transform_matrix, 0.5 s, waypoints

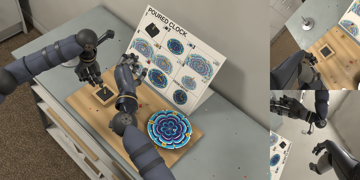R 673 -9 376, 99 -1 -13, 6 93 36, 32, tips 15 23 124, 24 70 125, 6 70 125, -10 40 67, -21 39 60. L 641 150 177, -10 -56 -82, -14 -81 57, 32, tips 15 -23 124, 24 -71 125, 7 -71 125, -10 -40 66, -22 -39 60. Base. Camera 129 -358 1112, 50 32 -80, 61 -79 6
right matrix: -0.115 0.056 0.992 0.673 0.368 0.930 -0.009 -0.009 -0.923 0.364 -0.128 0.376; gripper: 0.032; thumb: 0.015 0.023 0.124; index: 0.024 0.070 0.125; middle: 0.006 0.070 0.125; ring: -0.010 0.040 0.067; little: -0.021 0.039 0.060
left matrix: 0.986 -0.136 -0.099 0.641 -0.168 -0.809 -0.563 0.150 -0.004 0.572 -0.820 0.177; gripper: 0.032; thumb: 0.015 -0.023 0.124; index: 0.024 -0.071 0.125; middle: 0.007 -0.071 0.125; ring: -0.010 -0.040 0.066; little: -0.022 -0.039 0.060
base: 0.000 0.000 0.000

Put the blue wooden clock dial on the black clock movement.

right matrix: -0.296 0.636 0.712 0.665 0.933 0.352 0.074 -0.026 -0.204 0.686 -0.698 0.357; little: -0.021 0.039 0.059
left thumb: 0.015 -0.023 0.125; little: -0.021 -0.039 0.060
